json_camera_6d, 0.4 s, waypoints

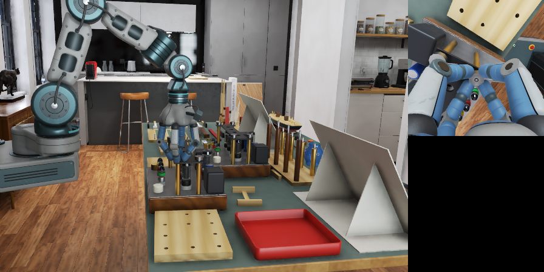R -78 58 1118, -2 98 21, -99 -4 11, 18, tips 0 -18 157, 19 0 157, 0 19 157, -18 0 157. Base. Camera 470, 2 -98 -21
{"arm": {"position": [-0.078, 0.058, 1.118], "rotation": [-0.119, 0.210, -0.970, -0.993, -0.043, 0.113], "gripper": 0.018, "thumb": [0.000, -0.018, 0.157], "index": [0.019, 0.000, 0.157], "middle": [0.000, 0.019, 0.157], "ring": [-0.018, 0.000, 0.157]}, "base": [0.000, 0.000, 0.000]}

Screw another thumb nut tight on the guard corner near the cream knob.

{"arm": {"position": [-0.078, 0.057, 1.117], "rotation": [-0.388, 0.190, -0.902, -0.921, -0.097, 0.376], "gripper": 0.003, "thumb": [0.000, -0.002, 0.148], "index": [-0.006, 0.000, 0.143], "middle": [0.000, -0.006, 0.142], "ring": [0.005, 0.000, 0.143]}, "base": [0.000, 0.000, 0.000]}
